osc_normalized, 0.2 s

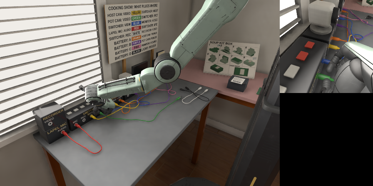R 660 125 35, 45 2 -89, -17 -98 -10, 7, tips 20 39 128, 24 76 130, 8 54 78, -14 50 69. Base. Camera 24 727 635, 46 -75 -48, -85 -53 1

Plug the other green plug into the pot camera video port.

[-0.097, -0.034, 0.120, -0.005, 0.007, -0.095, 0.80, 0.000, 0.000, 0.000, 0.000, 0.000, 0.000, 0.000, 0.000, 0.023, 0.000, -0.005, 0.029, 0.000, 0.000, 0.000]
